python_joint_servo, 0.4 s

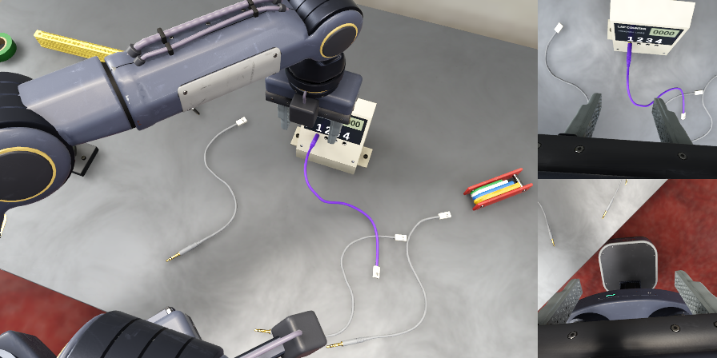R joints -50 21 -11 86 -12 86 41, 376 -18 319, 0 0 -100, 0 -100 0, 110. L joints -6 54 -8 40 -14 86 41, 647 229 191, 0 1 -100, 62 -78 0, 60. Torso joints 536. Camera 437 -50 787, 18 37 -91, 86 -51 -4
right.servo_j([-0.868, 0.367, -0.196, 1.506, -0.202, 1.500, 0.714])
right.gripper.move(0.110)
left.servo_j([-0.112, 0.944, -0.143, 0.701, -0.240, 1.508, 0.715])
left.gripper.move(0.060)
torso.move(0.536)

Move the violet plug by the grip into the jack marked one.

finish()
